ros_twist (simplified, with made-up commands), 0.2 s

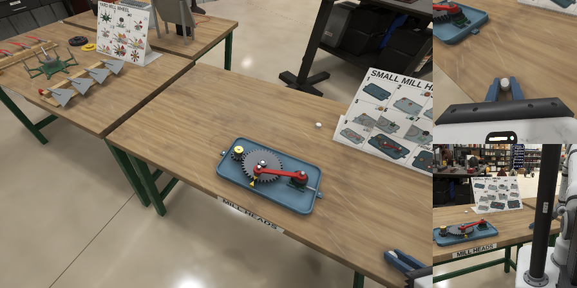R 471 153 20, 18 74 -64, 97 -23 0, 23. Base. Head 65 49. Camera -44 221 669, 28 60 -75, 91 -42 0

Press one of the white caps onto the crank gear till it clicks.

twist: {linear: {x: -0.010, y: 0.016, z: 0.050}, angular: {x: 0.00, y: 0.00, z: 0.02}}
gripper: {position: 0.012}
cmd_vel: {linear: {x: 0.000, y: 0.000}, angular: {z: 0.00}}
head: {pan: 0.00, tilt: 0.00}
